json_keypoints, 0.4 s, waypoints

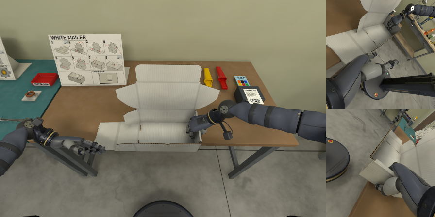R 467 -156 825, 2 -5 -100, 0 100 -5, 4, tips 18 37 124, 22 55 125, 4 56 125, -12 56 121, -28 55 109. L 313 305 910, -77 -53 -36, -64 66 40, 69, tips 78 -50 106, 25 -132 109, 4 -137 116, -15 -125 113, -32 -110 99. Base. Head 0 52. Camera 120 2 1482, 62 0 -79, 0 -100 0
{"right": {"points": [465.0, -149.8, 944.7, 467.2, -167.5, 825.5, 467.2, -143.6, 824.3], "thumb": [18.2, 36.6, 124.1], "index": [22.0, 55.3, 125.4], "middle": [4.3, 55.8, 125.1], "ring": [-12.3, 55.6, 121.4], "little": [-28.3, 54.8, 109.1]}, "left": {"points": [405.6, 369.1, 952.3, 284.8, 334.6, 927.4, 341.8, 275.9, 892.0], "thumb": [78.1, -50.3, 105.9], "index": [24.9, -132.2, 108.8], "middle": [3.8, -136.8, 115.7], "ring": [-14.6, -125.4, 113.5], "little": [-32.2, -110.1, 98.5]}, "base": [0.0, 0.0, 0.000], "head": [0.000, 0.908]}

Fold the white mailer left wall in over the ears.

{"right": {"points": [469.4, -154.5, 930.2, 468.9, -169.8, 810.8, 469.0, -149.8, 809.9], "thumb": [17.5, 57.8, 116.3], "index": [19.9, 44.2, 121.4], "middle": [4.8, 51.2, 122.9], "ring": [-12.0, 53.0, 120.5], "little": [-28.3, 54.1, 108.9]}, "left": {"points": [408.9, 368.2, 951.0, 300.5, 320.9, 918.7, 332.5, 287.9, 898.7], "thumb": [57.4, -102.5, 75.7], "index": [26.7, -143.3, 97.1], "middle": [3.9, -153.2, 102.1], "ring": [-17.7, -144.3, 97.8], "little": [-39.4, -121.2, 87.5]}, "base": [-0.5, -0.1, 0.000], "head": [0.003, 0.905]}
